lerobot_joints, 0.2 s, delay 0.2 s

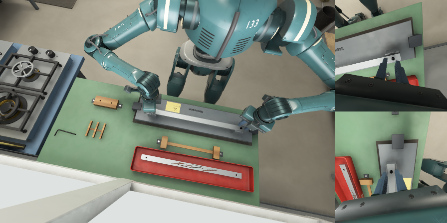R joints 45 56 -49 128 -108 105 141, 347 -231 120, 0 -1 -100, -98 -17 0, 22. L joints 71 56 -80 127 -102 91 -138, 352 199 119, 1 -1 -100, 48 88 0, 22. Torso joints 426. Base. Camera 599 -149 770, -36 -1 -93, -17 98 6
{"right_j1.pos": 44.7, "right_j2.pos": 56.2, "right_j3.pos": -49.5, "right_j4.pos": 128.4, "right_j5.pos": -108.4, "right_j6.pos": 104.7, "right_j7.pos": 141.0, "right_grip.pos": 20, "left_j1.pos": 71.4, "left_j2.pos": 56.1, "left_j3.pos": -80.5, "left_j4.pos": 127.5, "left_j5.pos": -102.2, "left_j6.pos": 90.9, "left_j7.pos": -138.2, "left_grip.pos": 20, "t1.pos": 425.8, "forward.pos": 0.0, "left.pos": 0.0, "turn_left.pos": 0.0}

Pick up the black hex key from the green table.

{"right_j1.pos": 44.7, "right_j2.pos": 56.3, "right_j3.pos": -49.5, "right_j4.pos": 128.5, "right_j5.pos": -108.4, "right_j6.pos": 104.7, "right_j7.pos": 141.1, "right_grip.pos": 20, "left_j1.pos": 71.4, "left_j2.pos": 56.1, "left_j3.pos": -80.5, "left_j4.pos": 127.6, "left_j5.pos": -102.2, "left_j6.pos": 90.9, "left_j7.pos": -138.1, "left_grip.pos": 20, "t1.pos": 425.8, "forward.pos": -4.5, "left.pos": -42.3, "turn_left.pos": 0.6}
